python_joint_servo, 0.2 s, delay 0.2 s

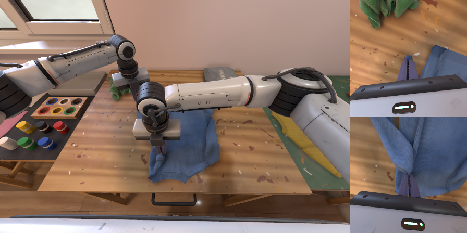R joints 84 4 -93 99 -97 88 95, 350 53 857, 0 -1 -100, 0 -100 1, 4. L joints 84 28 -86 72 80 -88 -109, 582 181 878, 8 3 -100, 45 -89 1, 3. Torso joints 342. Base. Camera 146 1 1306, 63 1 -77, 1 -100 0
right.servo_j([1.461, 0.078, -1.628, 1.735, -1.684, 1.530, 1.659])
right.gripper.move(0.004)
left.servo_j([1.467, 0.482, -1.496, 1.255, 1.397, -1.534, -1.904])
left.gripper.move(0.003)
torso.move(0.342)
base.move(0.000, 0.000, 0.000)

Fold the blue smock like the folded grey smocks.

right.servo_j([1.461, 0.078, -1.628, 1.735, -1.684, 1.530, 1.660])
right.gripper.move(0.001)
left.servo_j([1.498, 0.394, -1.478, 1.207, 1.386, -1.524, -2.036])
left.gripper.move(0.002)
